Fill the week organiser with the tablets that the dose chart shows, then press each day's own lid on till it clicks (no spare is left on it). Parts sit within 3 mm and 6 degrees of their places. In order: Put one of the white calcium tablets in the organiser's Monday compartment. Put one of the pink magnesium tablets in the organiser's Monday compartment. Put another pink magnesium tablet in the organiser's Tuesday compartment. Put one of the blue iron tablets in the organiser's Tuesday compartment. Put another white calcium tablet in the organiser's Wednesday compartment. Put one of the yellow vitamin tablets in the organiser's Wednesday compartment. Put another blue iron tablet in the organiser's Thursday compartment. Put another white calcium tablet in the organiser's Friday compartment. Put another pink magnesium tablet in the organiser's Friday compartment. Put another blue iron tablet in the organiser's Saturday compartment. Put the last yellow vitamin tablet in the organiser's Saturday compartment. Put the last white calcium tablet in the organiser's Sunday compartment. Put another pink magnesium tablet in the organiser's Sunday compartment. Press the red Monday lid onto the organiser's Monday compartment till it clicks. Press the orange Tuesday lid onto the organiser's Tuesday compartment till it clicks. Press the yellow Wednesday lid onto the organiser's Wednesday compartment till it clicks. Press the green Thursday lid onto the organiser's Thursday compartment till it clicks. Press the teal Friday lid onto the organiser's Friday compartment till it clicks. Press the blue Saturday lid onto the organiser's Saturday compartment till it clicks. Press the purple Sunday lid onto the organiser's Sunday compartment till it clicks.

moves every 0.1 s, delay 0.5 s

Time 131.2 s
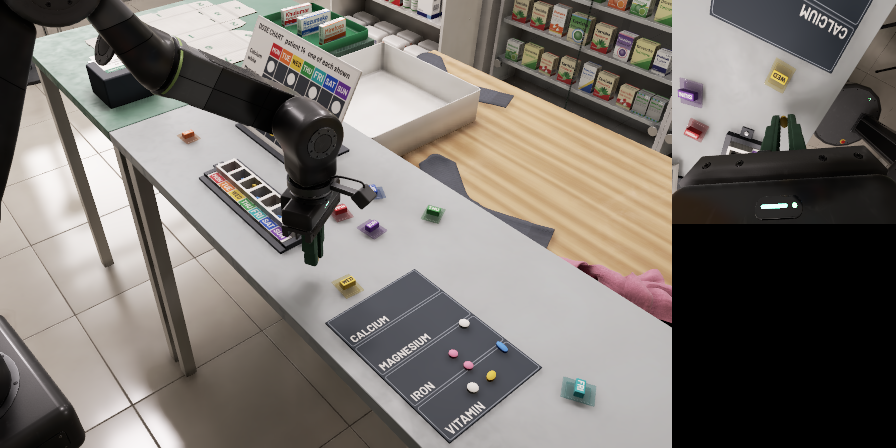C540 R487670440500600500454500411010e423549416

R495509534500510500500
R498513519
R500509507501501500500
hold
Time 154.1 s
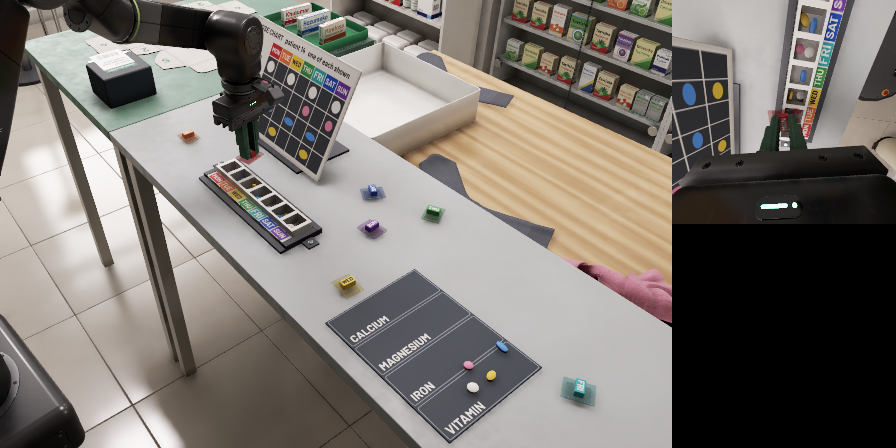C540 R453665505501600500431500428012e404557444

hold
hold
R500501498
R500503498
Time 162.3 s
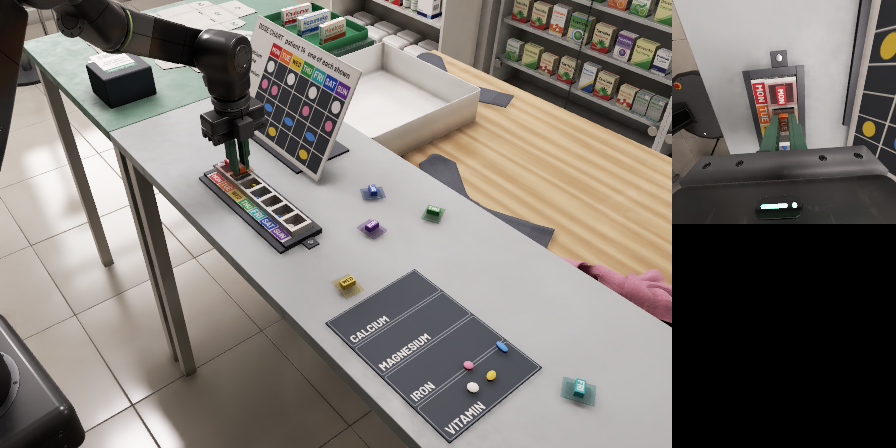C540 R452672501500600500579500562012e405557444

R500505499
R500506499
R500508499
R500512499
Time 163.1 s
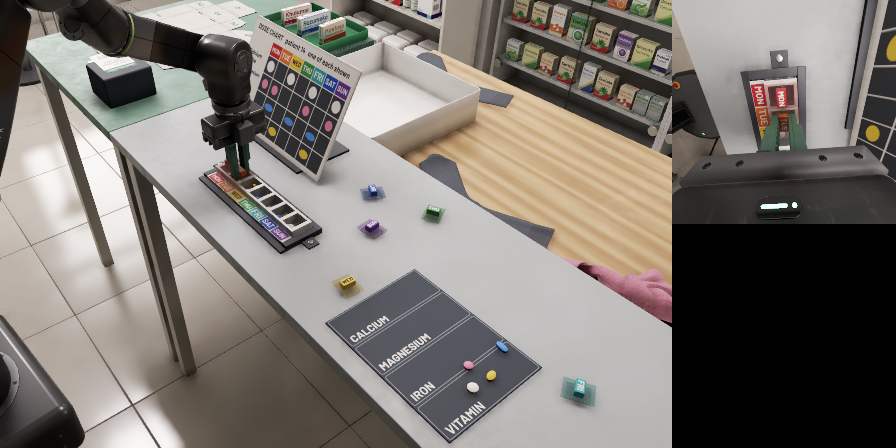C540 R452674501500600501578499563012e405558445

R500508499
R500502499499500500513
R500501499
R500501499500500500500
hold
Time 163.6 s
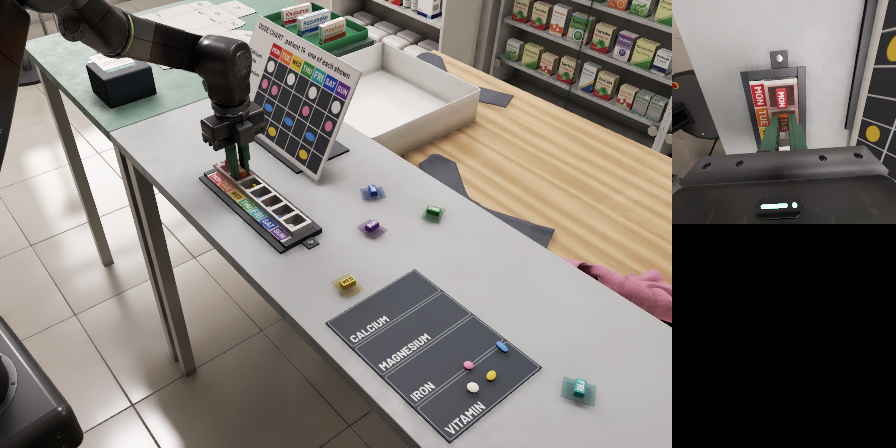C540 R452675501501600501578499563012e405559446

hold
hold
R499499498
R499491497
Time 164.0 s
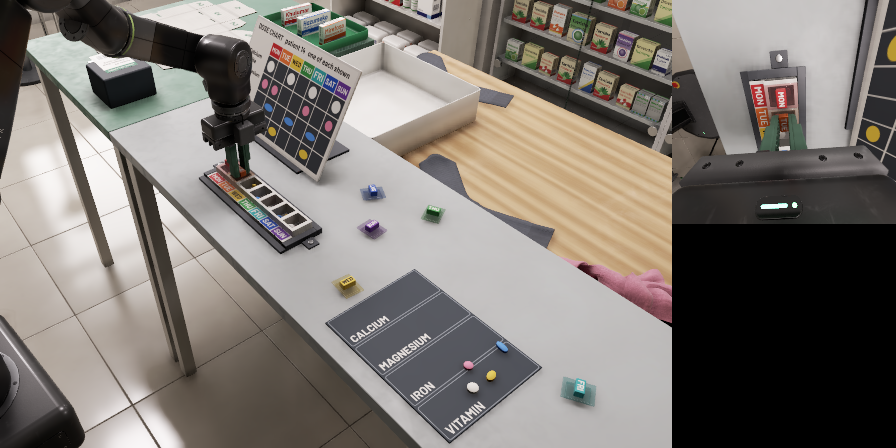C540 R452674501500600500578500563012e405559445

R501482495500501500500
R511481483500508500500
R522487469500515500500
R529493460500523500500
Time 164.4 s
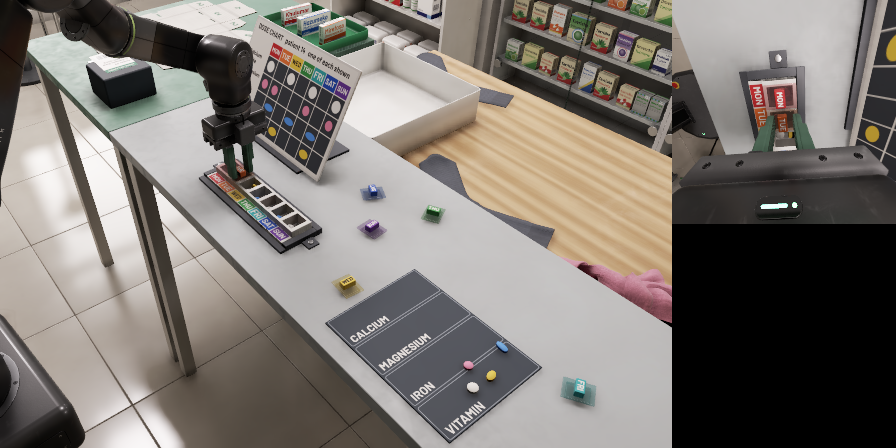C540 R453675501500600500578500563024e405559445

R531497457500530500500
R531499456500533500500
R531499456500533500500
R531499456500533500500
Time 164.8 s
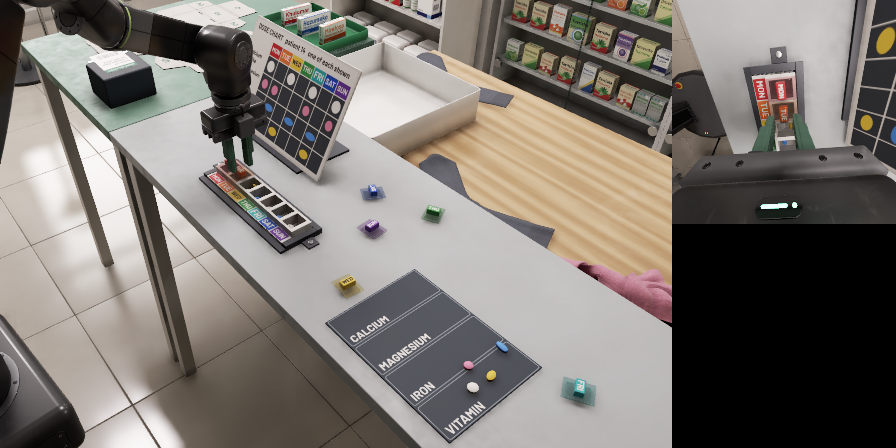C540 R456669496500600500583500556025e406554440

R530499456500533500500
R530500456500532500500
R531500456500532500500
R531499456500533500500
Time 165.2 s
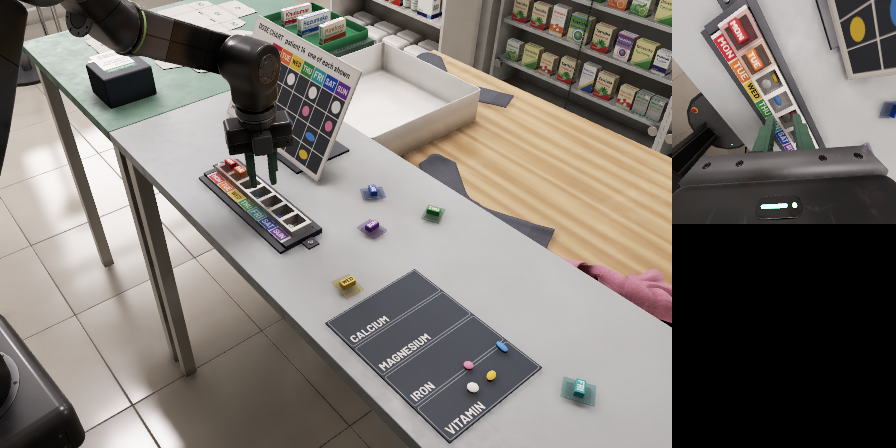C540 R471667476500600500600500509025e413551431

R531499457499533499500
R531499457499532499500
R530501458500530500500
R526504461500523500500
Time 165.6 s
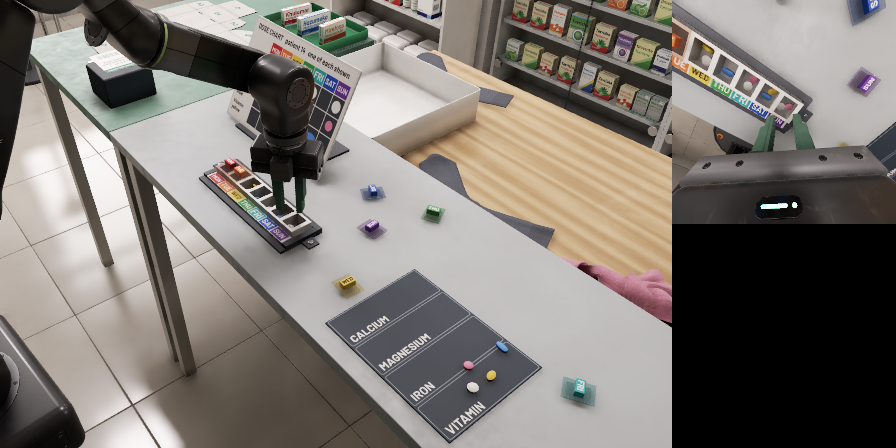C540 R484668457500600501592501461025e421551422

R521506468500514500500
R512504482499506500500
hold
R499499500500500499500
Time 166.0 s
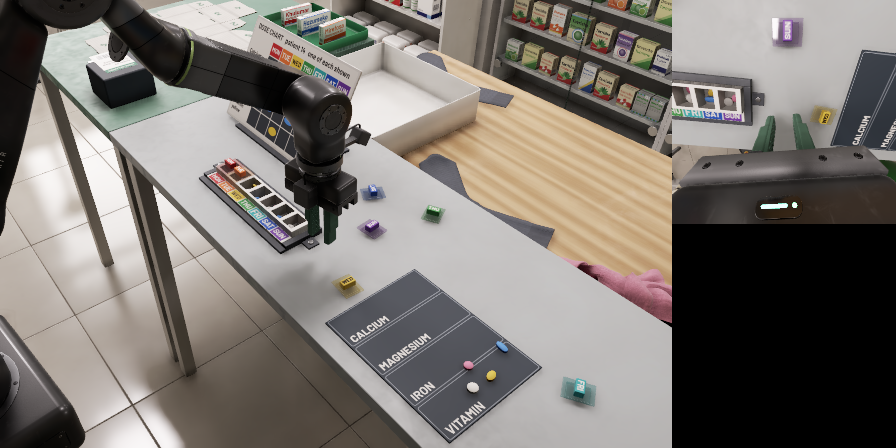C540 R497667441500600500568500426025e429552414

hold
hold
hold
hold
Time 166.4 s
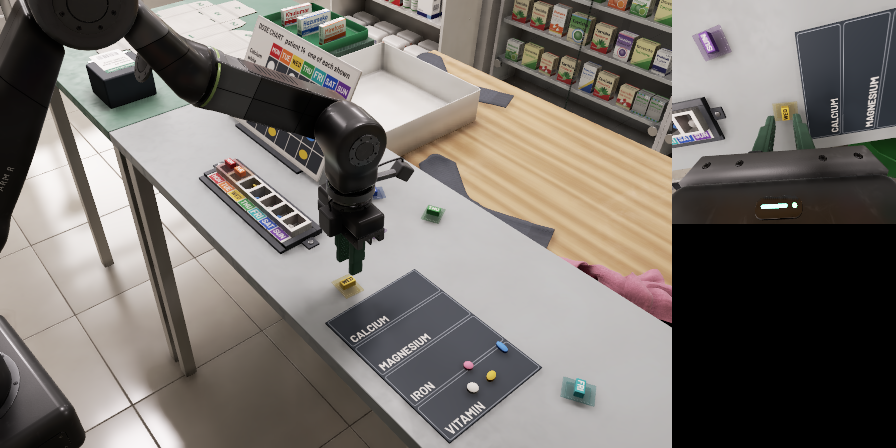C540 R505670430499600500553500415025e434554411

R498499501
hold
hold
hold
R497509499500499500500
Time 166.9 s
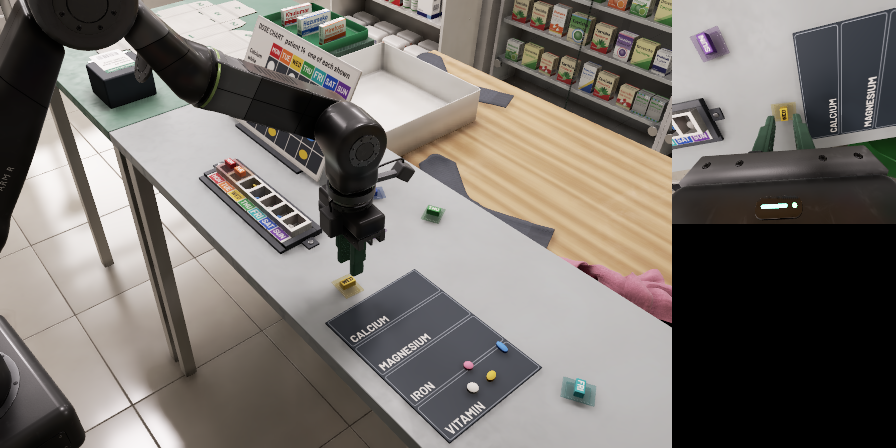C540 R505670430500600500553500415025e434554411

R495519497500497500500
R496521498
R498517499
R499511500
R499507499
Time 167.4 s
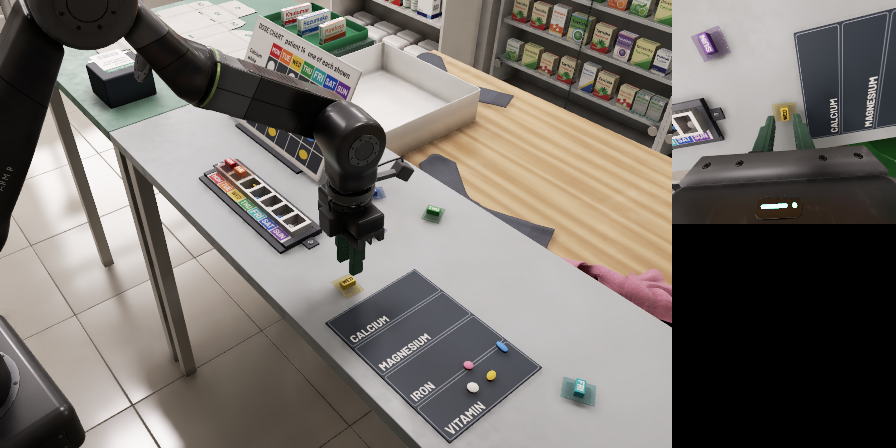C540 R504670430500600500553500415025e434554411

hold
R499500500
R499499500500500500475
hold
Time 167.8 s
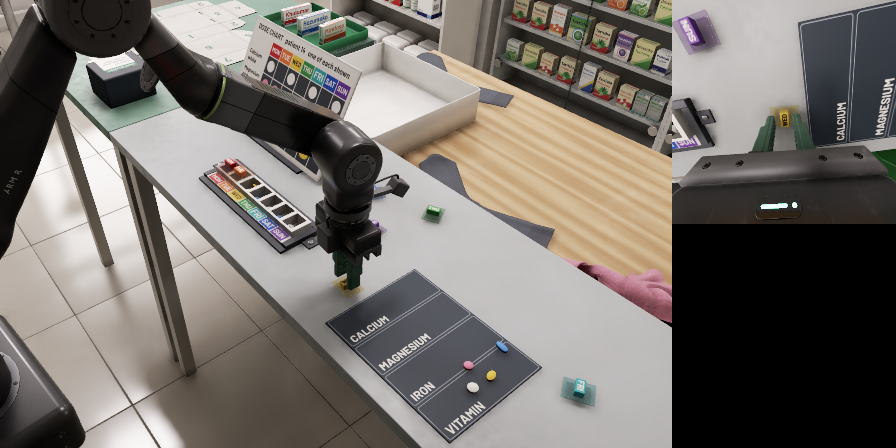C540 R503678430500600500555500417025e437557412

R499500500
hold
hold
hold
hold
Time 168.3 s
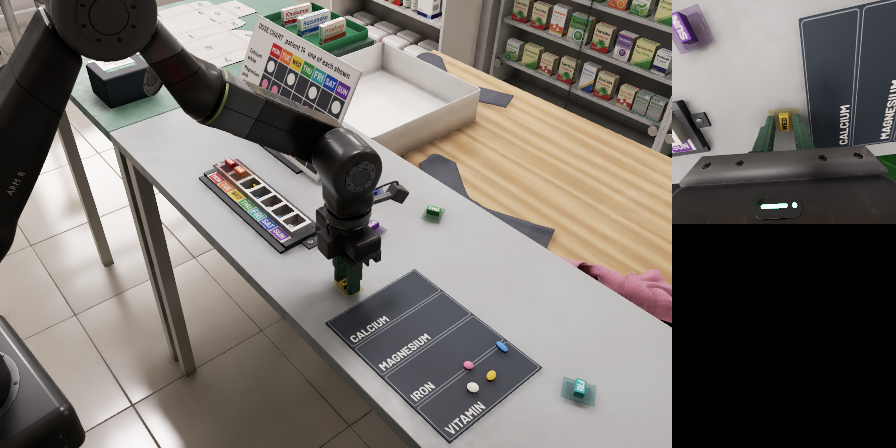C540 R503680430500600500555500417025e437558413

hold
R499490500
R498479502500502500500
R492467510500509500500
R484463520500517500500
R476473532500524500500
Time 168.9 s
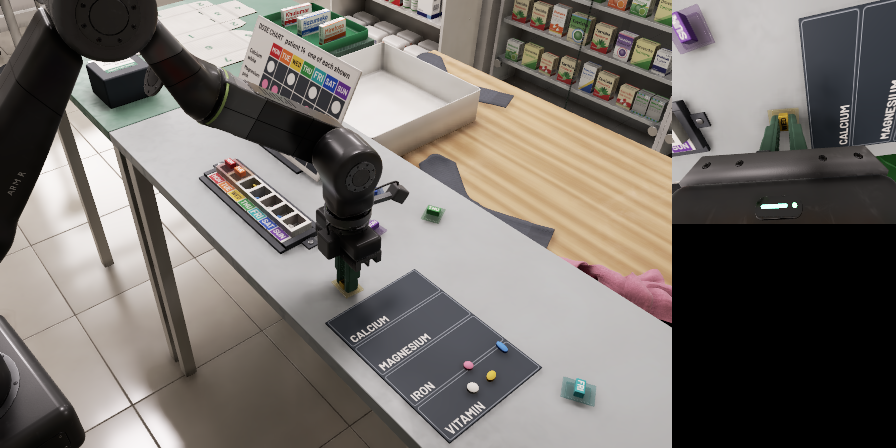C540 R503679429500600500555500417012e437558413

R470487542500529500500
R467496546500531500500
R467499546500531500500
R467500546500531500500
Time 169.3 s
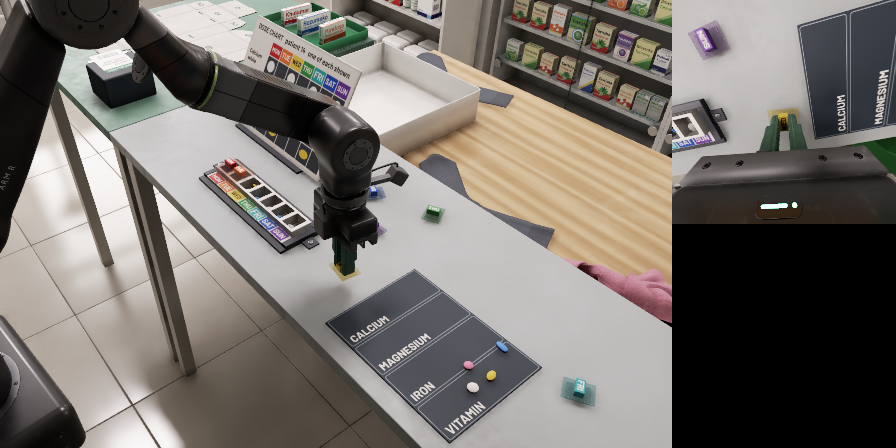C540 R500668434500600500544500410012e430552412

R467499546501531500500
R467499546501531500500
R467499546501531500500
R467500546500531500500
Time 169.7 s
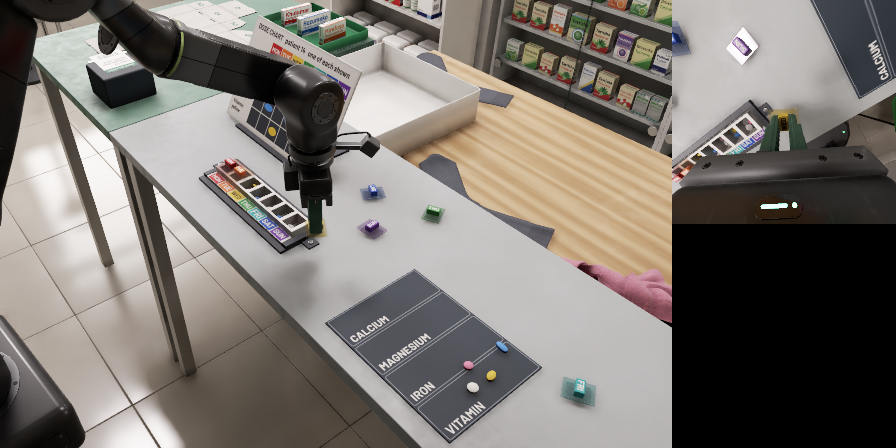C540 R485665455500600499495499400012e421549419

R468501545500531500500
R469506543501527500500
R472511538501522500500
R483516524501513501500
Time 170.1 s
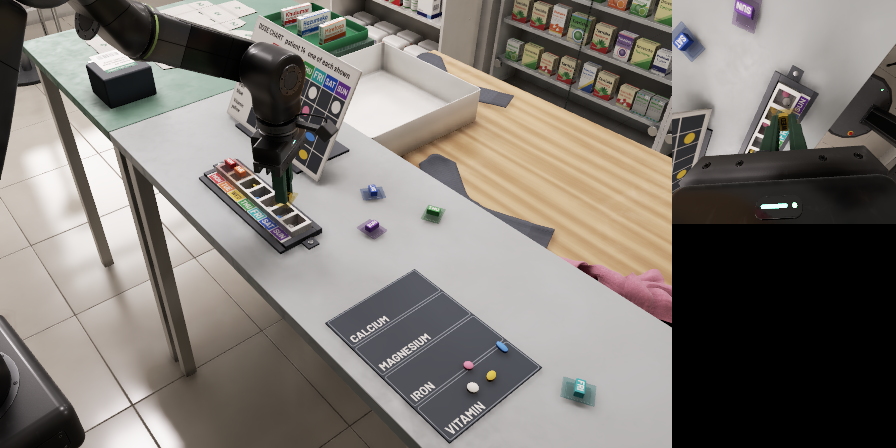C540 R471664475501600500451500413012e413550428

R493517509
R499511501501501500500
hold
hold
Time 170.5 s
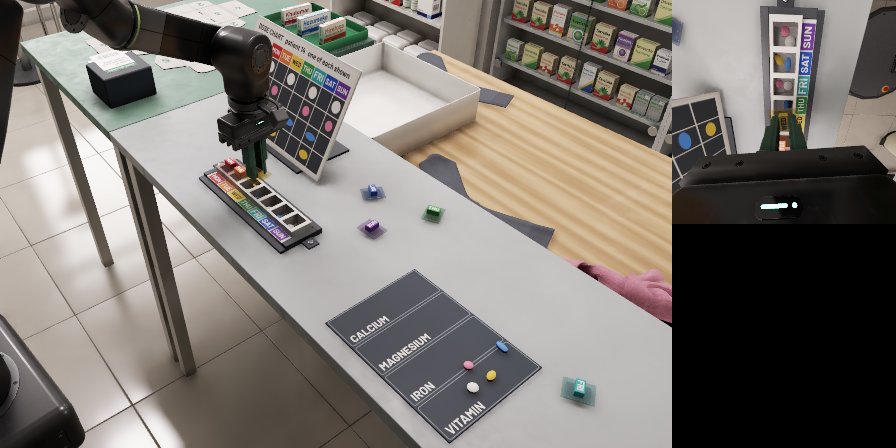C540 R460667492501600500425500434012e407554438

hold
hold
R500499498
R501499497
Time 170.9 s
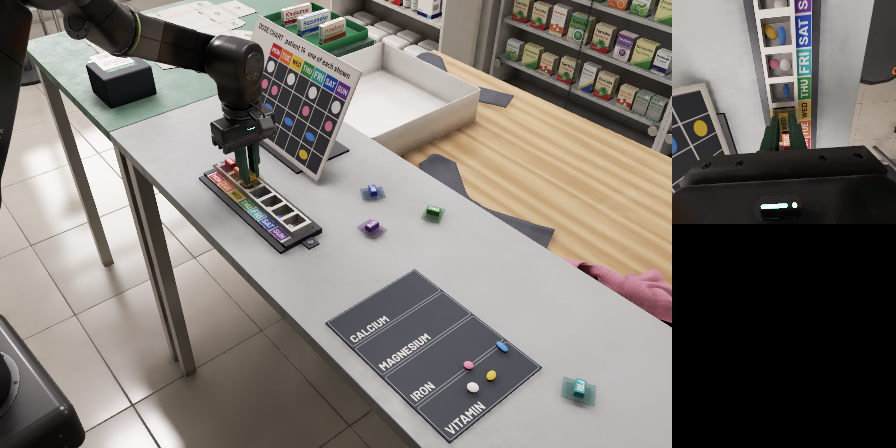C540 R458672494500600500422500438012e408556441

hold
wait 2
R499501499
R498502500
R499504500
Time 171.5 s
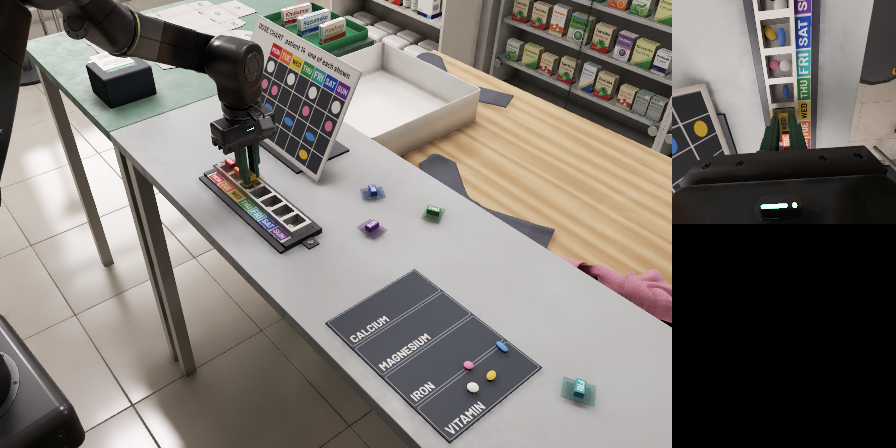C540 R458672494500600500422500438012e408556441

R499505499
R500507499
R500509499
R500512499
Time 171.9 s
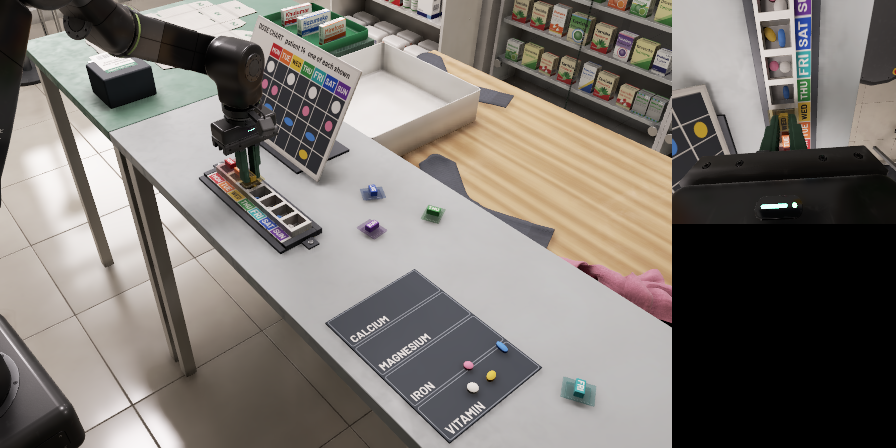C540 R458673494500600500422500438012e408556441

R500515499
hold
hold
R499508499
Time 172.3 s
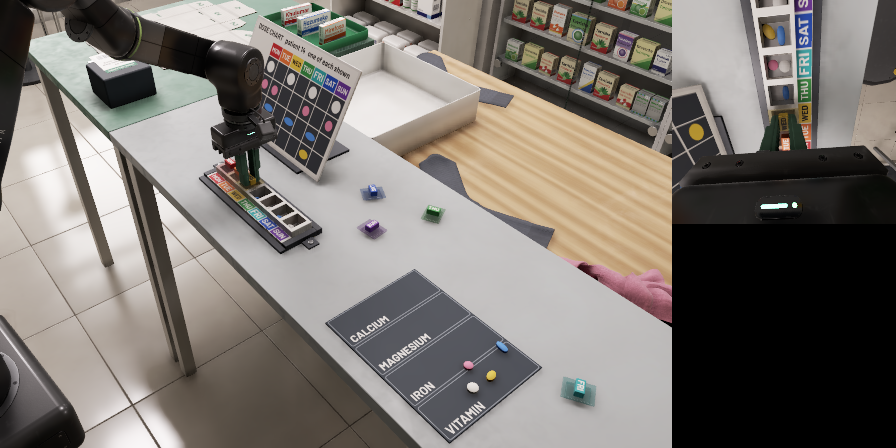C540 R458674494500600501422501438012e408557442

R499502499499500500513
R499501499
hold
hold
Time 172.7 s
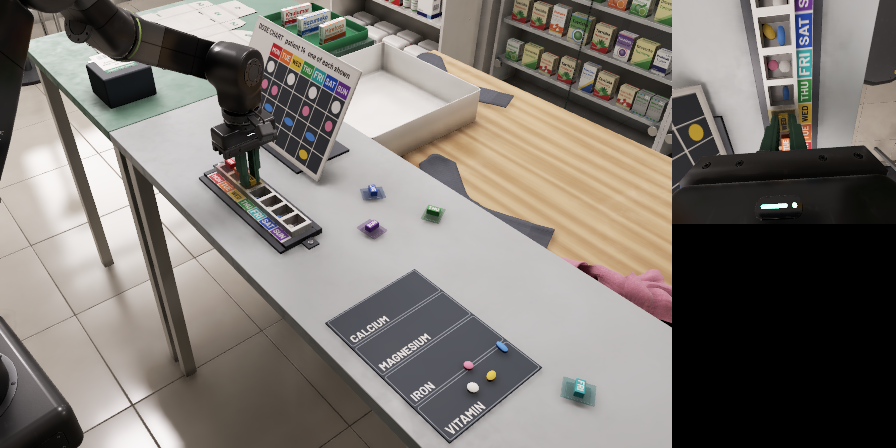C540 R458675494500600501422501438012e409557442

R500501499500500500500
hold
R499499498
R499492498
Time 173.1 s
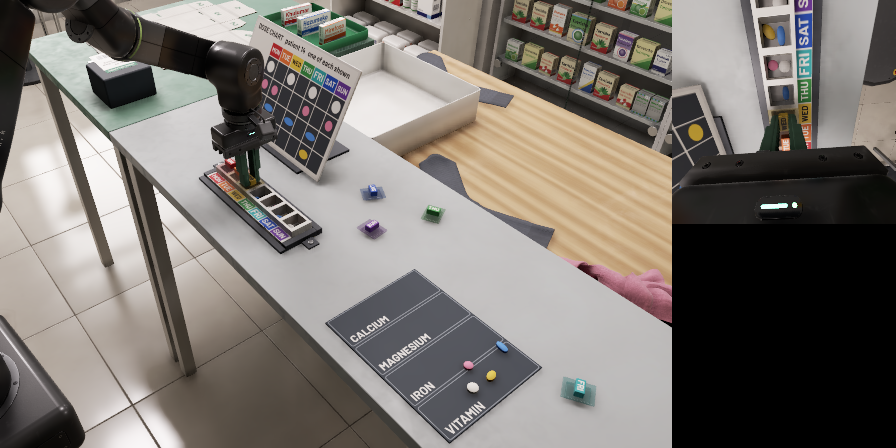C540 R458675494500600500422500438012e408557442

R502483497
R515481490500497500500
R530485482500493500500
R540492476500490500500
R543497474500488500500
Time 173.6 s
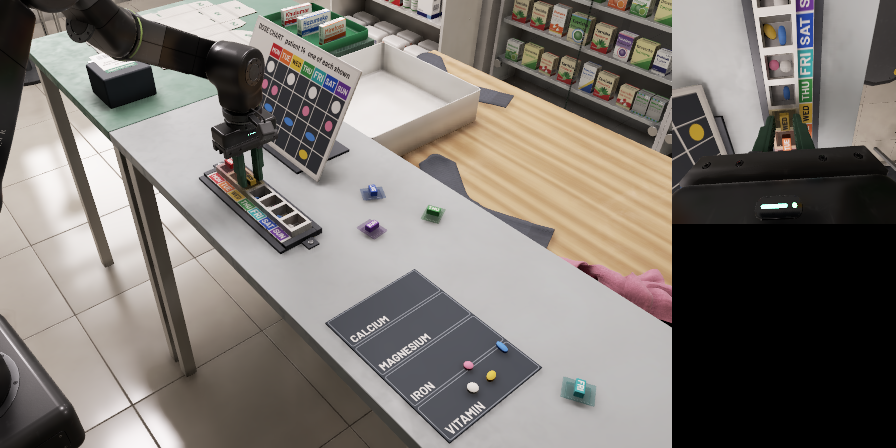C540 R458674494500600500422500438025e408557442

R544499473500487500500
R544499473500487500500
R544500473500487500500
R544500474500487500500
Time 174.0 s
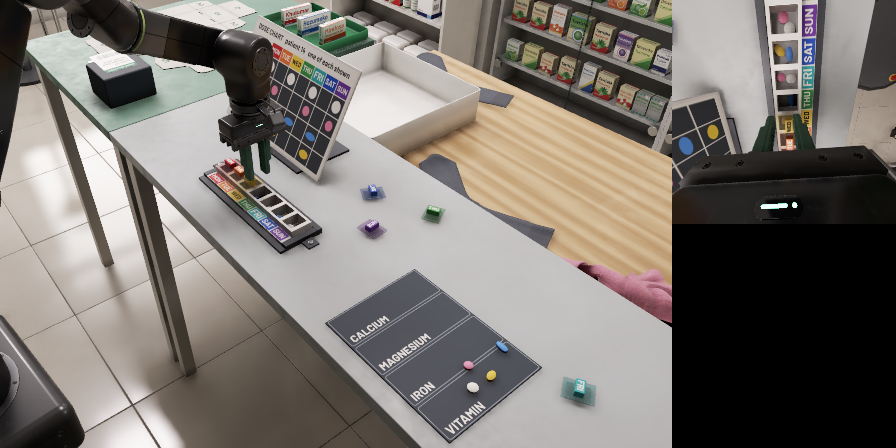C540 R467668489500600500426500432025e413555437

R543499474500487500500
R542500474500488499500
R538503477500491499500
R531506481500494500500
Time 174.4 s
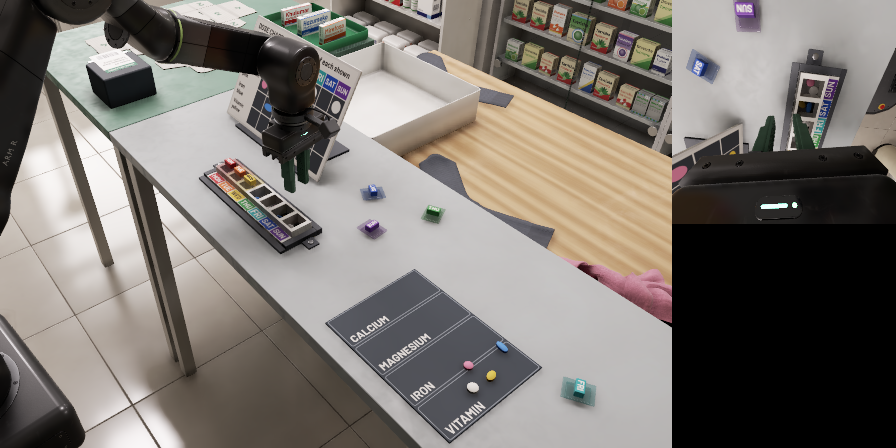C540 R486667478500600500441500420025e424559432

R518505489500497500500
hold
hold
hold
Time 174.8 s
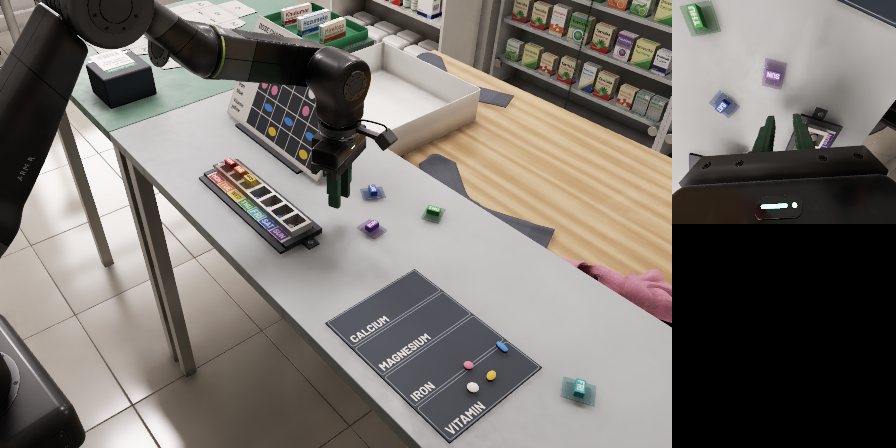C540 R505668467500600500456500410025e434565428

hold
hold
hold
R498499501
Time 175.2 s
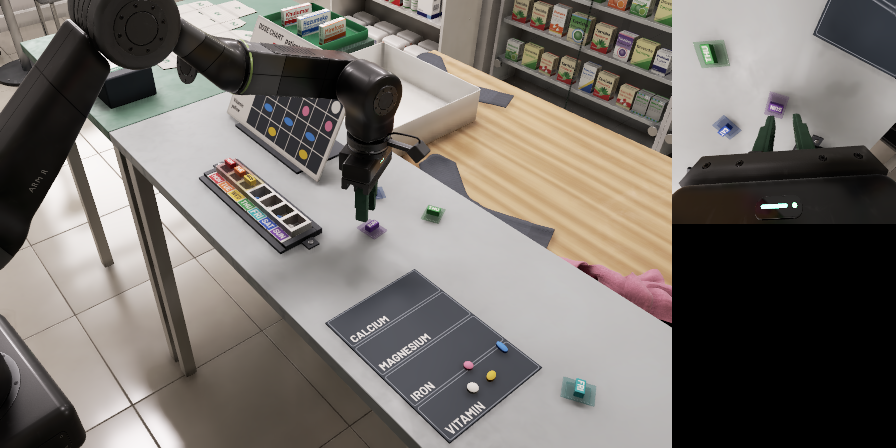C540 R512669463499600500460500408025e438567428

hold
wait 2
B501500500
B508496500
B521490500
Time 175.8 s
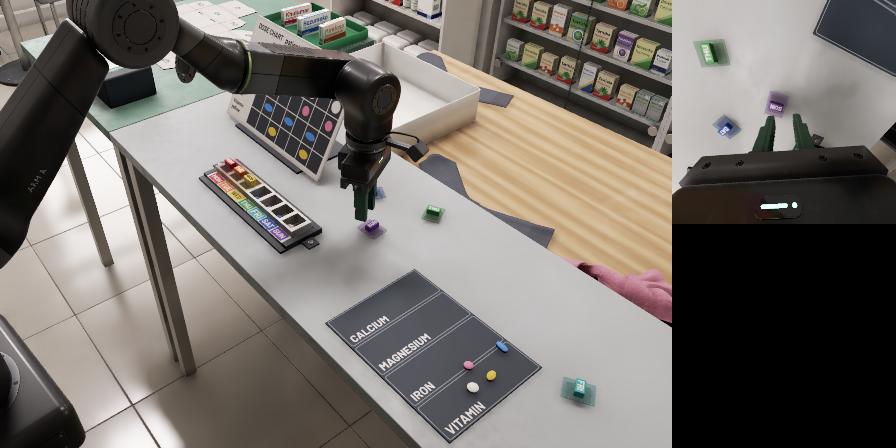C540 R511669464500600500460500408025e437567428

B535483500
B546479500
B550477500
B549478500
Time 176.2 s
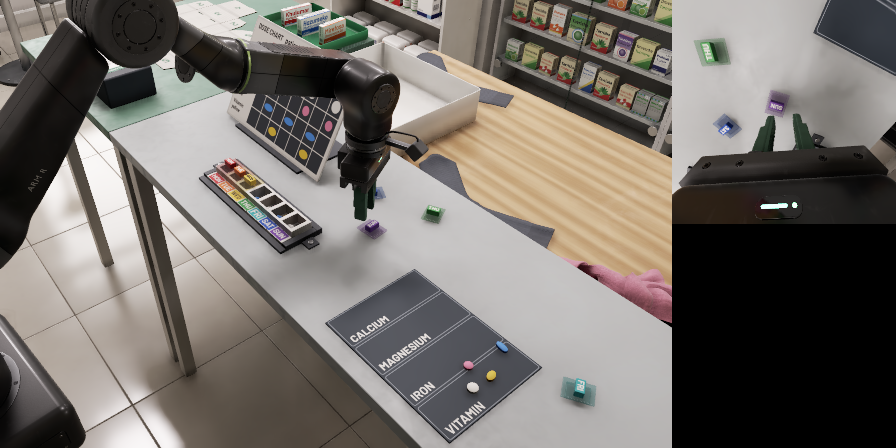C540 R512669464500600500460500408025e439567428

B542481500
B530486500
B515492500
hold
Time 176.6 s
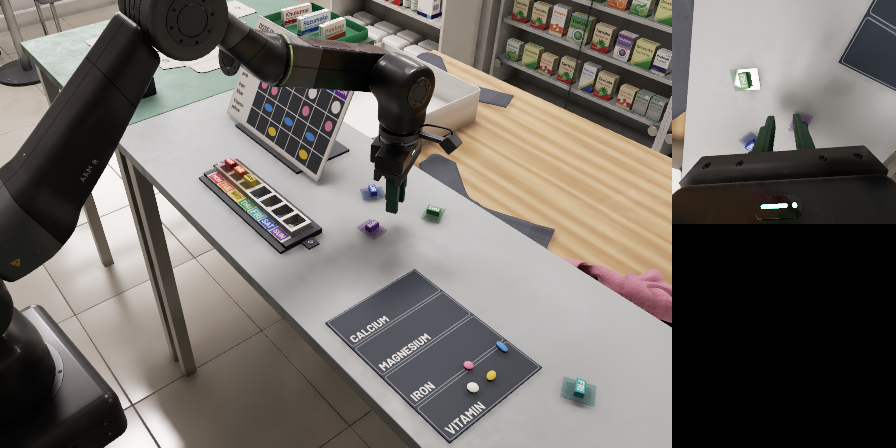C540 R531670471500600500460500408025e457567435

hold
hold
hold
R500501500
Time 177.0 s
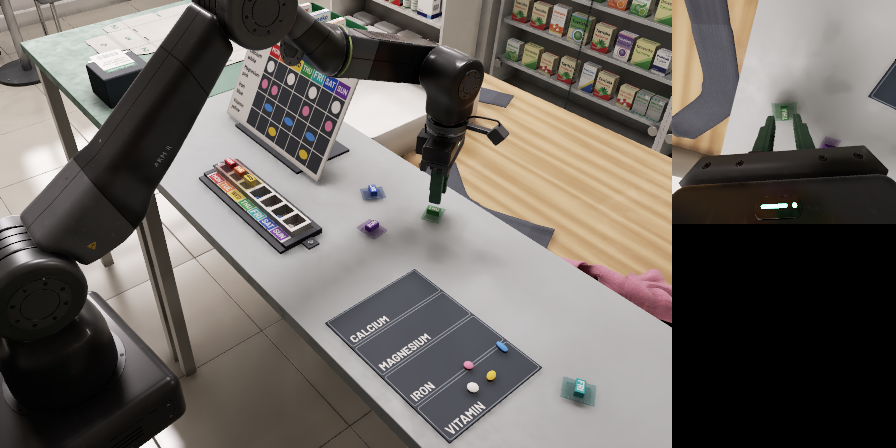C540 R546670476499600500460500408025e471567440

hold
hold
hold
R499501500
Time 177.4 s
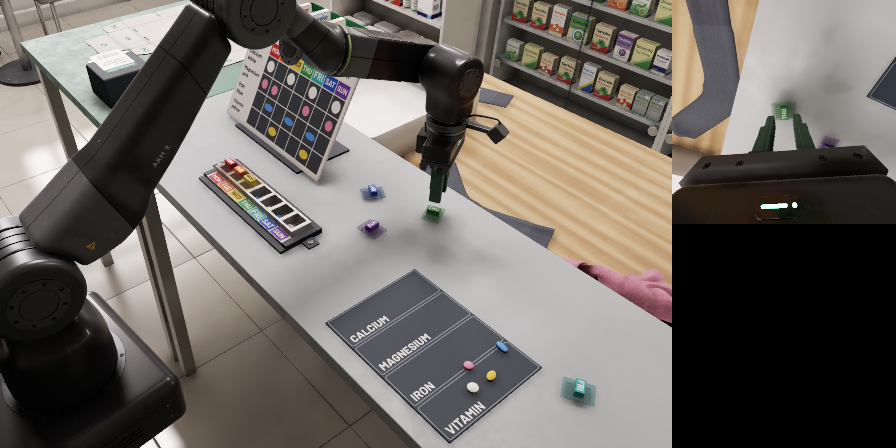C540 R545669475500600500460500408025e471567440

R497509500500499500500
R495517501
R496519501500499500500
R498516500
R499512499
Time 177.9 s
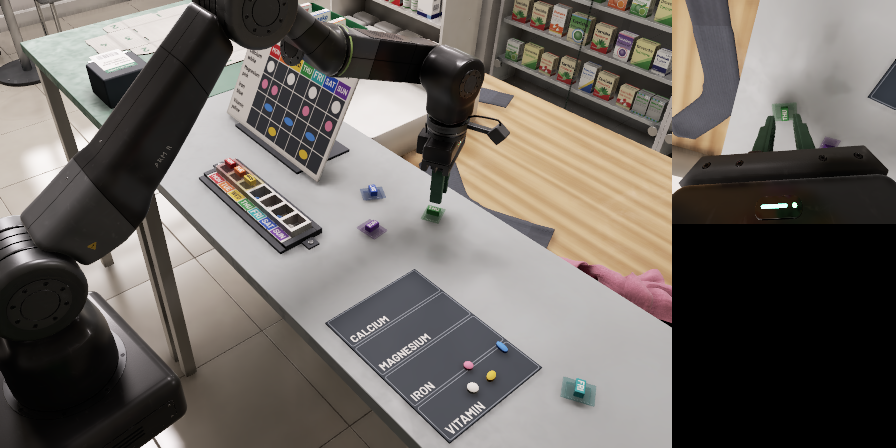C540 R545670475500600500460500408025e471567440

R499507499
hold
hold
R499499500500500499475
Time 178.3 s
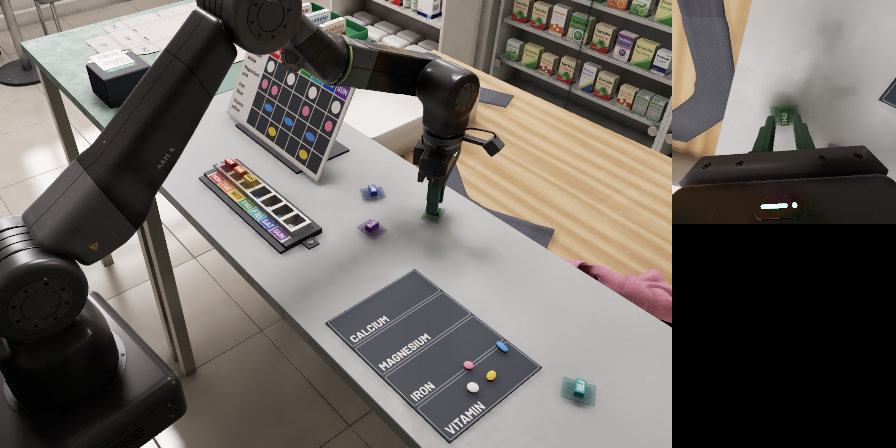C540 R544677476499600500461500408025e473570441

hold
R499500499500500500500
hold
hold
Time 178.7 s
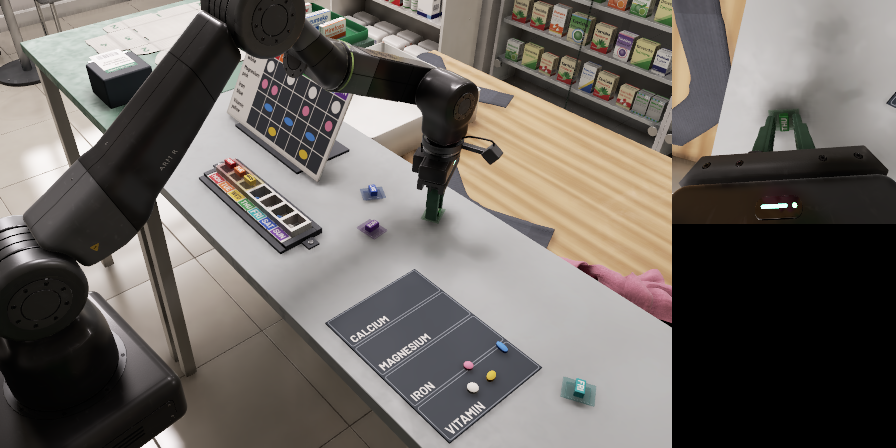C540 R544679476499600500461500408025e473571442

hold
hold
hold
R499491500
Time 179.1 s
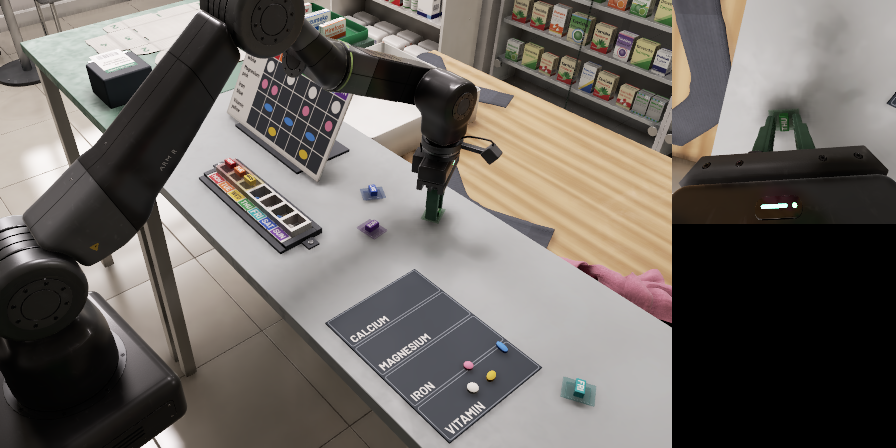C540 R544680476500600500461500408012e473571442

R498481500
R491469501500502500500
R481465502500505500500
R466472505500507500500
R454484506500508500500
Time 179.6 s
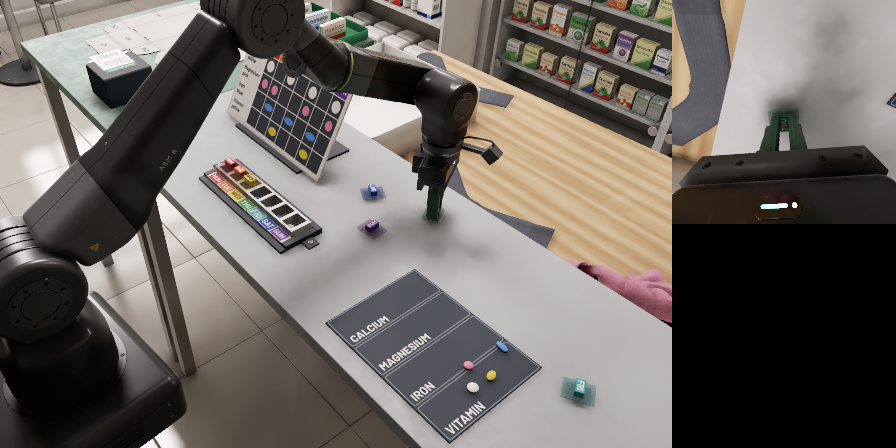C540 R544679476500600500461500408012e473570442

R449493507500509500500
R448497507500509500500
R448499507500509501500
R448500507500509501500
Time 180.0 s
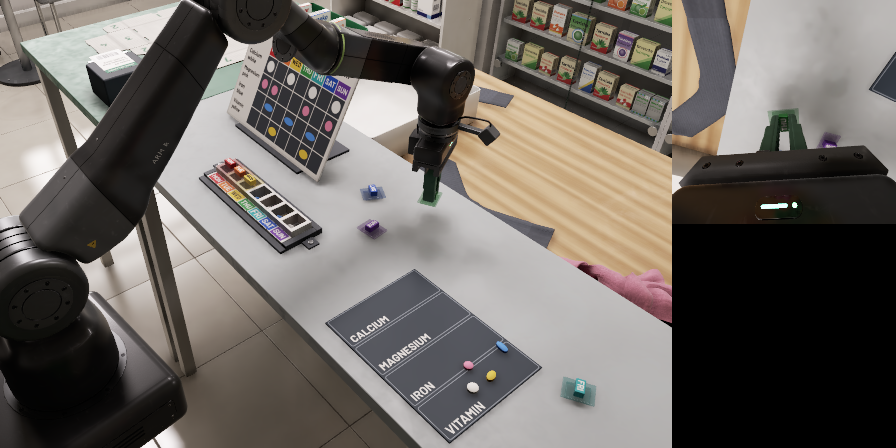C540 R538667476500600500457500410012e465561439

R448500507500510500500
R448499507500510500500
R448499507500509500500
R448499507500509501500
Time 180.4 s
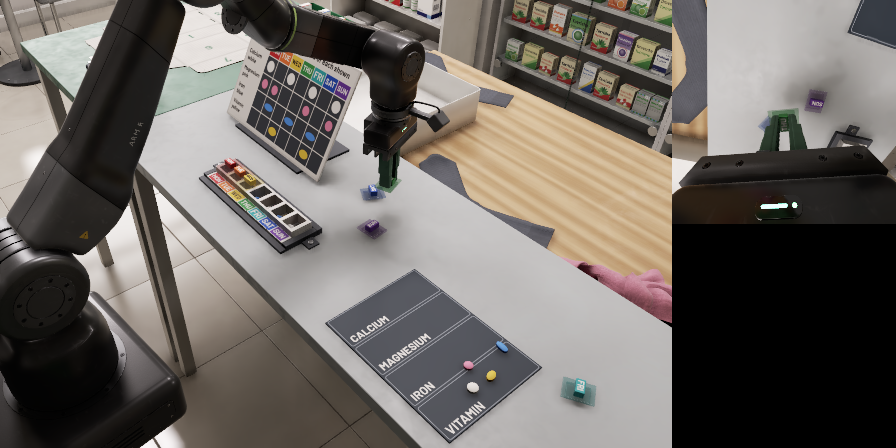C540 R517664479500600500445500416012e451551438

R448499507500509501500
R449501507500509500500
R452507506500507500500
R459513505501506500500
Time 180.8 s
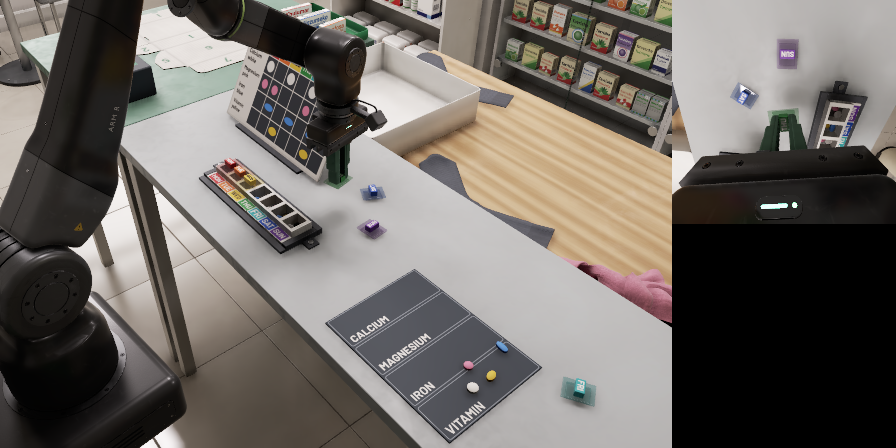C540 R494664483500600500434500425012e439544438

R476516503
R491515501500501501500
R499510499
R500503499
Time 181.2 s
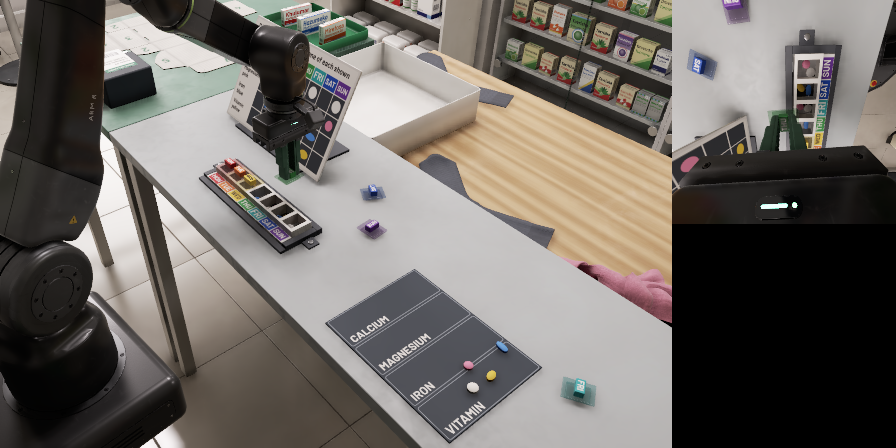C540 R470666486501600499424500435012e427541437

hold
hold
hold
hold
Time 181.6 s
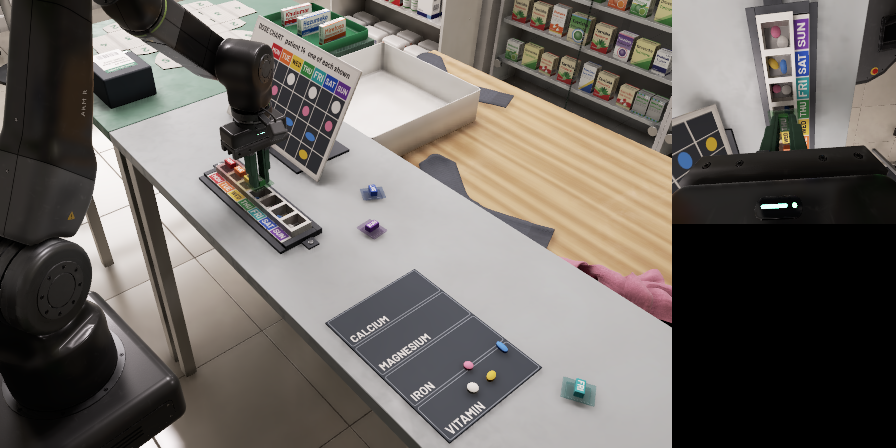C540 R463672487500600500422500438012e426542441

R501499498
hold
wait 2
R499501498
R499503498
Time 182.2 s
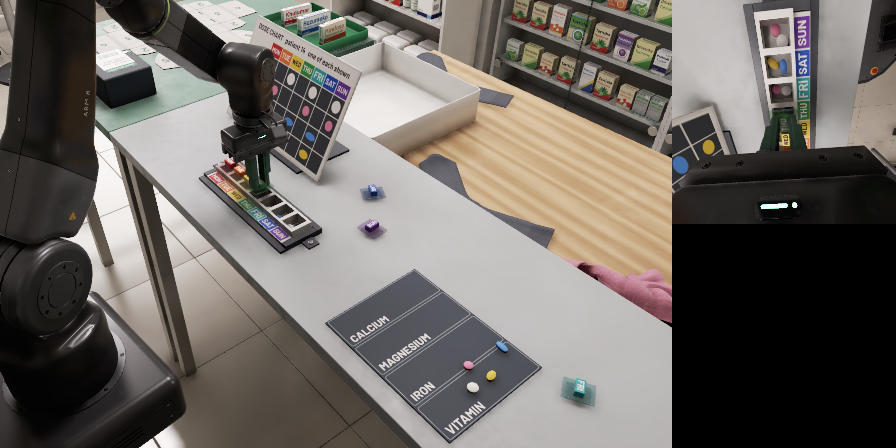C540 R464672487500600500422500438012e426542441

R500505499
R500505499
R500507499
R500509499
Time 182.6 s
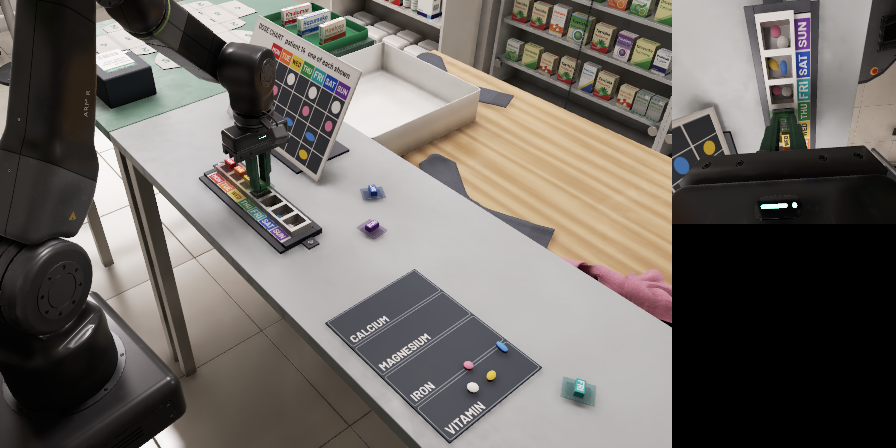C540 R464672487500600500422500438012e426542441

R500512499
R500515499500500500500
hold
hold
